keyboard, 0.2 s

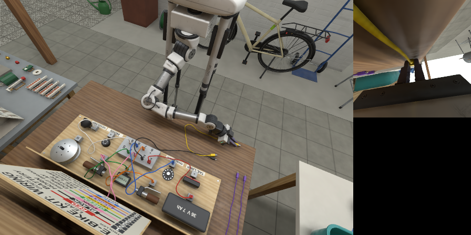R 420 843 405, 77 58 -27, 33 0 94, 12. Base. Camera 1658, 7 83 56, 100 -9 0

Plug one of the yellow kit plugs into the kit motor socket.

> a15 r28 w7 x12
